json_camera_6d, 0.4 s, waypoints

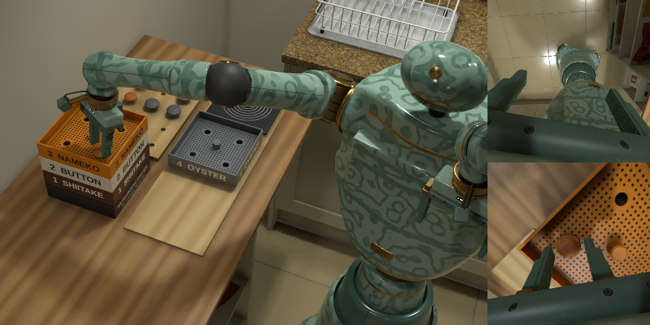R -331 -40 1626, -16 76 64, -62 -58 53, 42. L 368 123 1243, -5 70 71, -78 -46 41, 110. Base. Camera 1327, 5 -71 -71
{"right": {"position": [-0.331, -0.040, 1.626], "rotation": [-0.767, 0.312, -0.561, -0.622, -0.575, 0.530], "gripper": 0.042}, "left": {"position": [0.368, 0.123, 1.243], "rotation": [-0.618, 0.539, -0.573, -0.785, -0.465, 0.410], "gripper": 0.110}, "base": [0.000, 0.000, 0.000]}

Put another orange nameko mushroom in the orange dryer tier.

{"right": {"position": [-0.327, -0.097, 1.643], "rotation": [-0.845, 0.196, -0.498, -0.495, -0.639, 0.588], "gripper": 0.050}, "left": {"position": [0.368, 0.123, 1.243], "rotation": [-0.618, 0.538, -0.573, -0.785, -0.465, 0.410], "gripper": 0.110}, "base": [0.000, 0.000, 0.001]}
